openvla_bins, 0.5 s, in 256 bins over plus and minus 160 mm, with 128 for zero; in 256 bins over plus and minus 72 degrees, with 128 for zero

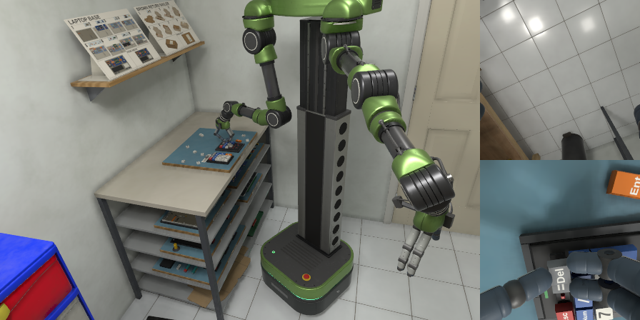R -93 -117 1962, 9 87 49, 92 11 -37, 11, tips 0 -15 129, 12 14 131, -12 14 131. L 439 219 769, 10 86 50, 77 -38 51, 126, tips 0 75 145, 12 -74 147, -12 -74 147. Base. Camera 906, -10 -86 -49

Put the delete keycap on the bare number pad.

128 129 128 128 128 128 31 128 124 129 128 132 129 128 133 129 128 128 128 128 128 128 255 128 128 128 128 128 128 128 128 128 128 128 128
